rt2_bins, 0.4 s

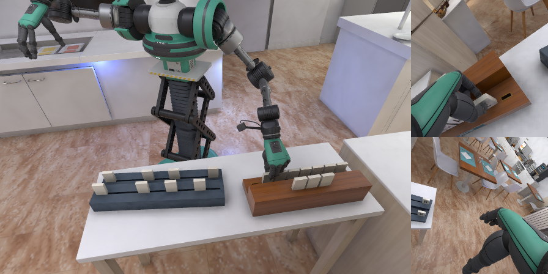R 462 -221 466, 0 0 -100, 100 0 0, 96, tips 15 -12 123, 21 106 124, 4 106 125, -13 107 122, -28 104 102. L 393 570 75, 1 1 -100, -82 -57 -2, 1, tips 16 -35 124, 16 -57 126, 6 -45 63, -10 -43 56, -22 -42 51. Base. Camera 985 608 731, -69 -33 -64, -40 92 -4

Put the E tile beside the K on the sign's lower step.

0 128 128 128 128 128 128 0 128 128 128 128 128 128 128 128 128 128 128 128 128 128 128 128 128 128 128 128 128 235 126 141 131 126 115 131 128 128 128 128 128 128 128 128 128 128 128 128
